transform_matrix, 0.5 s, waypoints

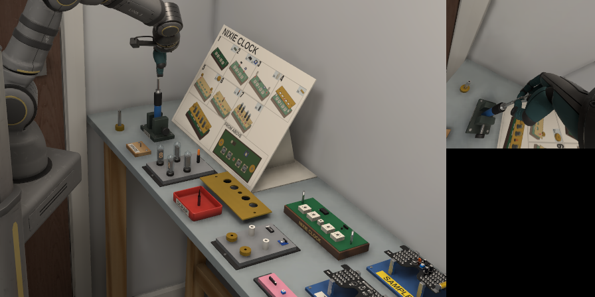R 468 -186 968, 3 1 -100, 94 34 3, 0, tips 15 30 90, 16 45 92, 6 37 56. Camera -1170 -741 1659, 87 20 -46, 25 -97 6
matrix: -0.340 0.940 0.030 0.468 0.940 0.340 0.012 -0.186 0.001 0.032 -0.999 0.968; gripper: 0.000; thumb: 0.015 0.030 0.090; index: 0.016 0.045 0.092; middle: 0.006 0.037 0.056

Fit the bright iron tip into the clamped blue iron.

matrix: -0.341 0.939 0.034 0.468 0.940 0.341 0.015 -0.186 0.002 0.037 -0.999 0.959; thumb: 0.015 0.033 0.089; index: 0.016 0.042 0.090; middle: 0.006 0.037 0.057
